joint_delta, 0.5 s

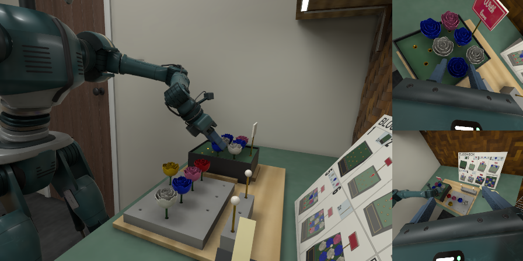R joints 67 63 -9 127 -85 88 30, 397 -232 492, 69 52 -50, 54 -83 -12, 110. L joints 78 33 -96 101 -143 94 113, 548 198 123, 54 41 -74, 64 -76 4, 50. Torso joints 414. Base. Camera 689 -475 322, -30 93 -23, 95 32 4

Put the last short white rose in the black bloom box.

R498501501501500499500500 L530444503532528526483500 B500500500
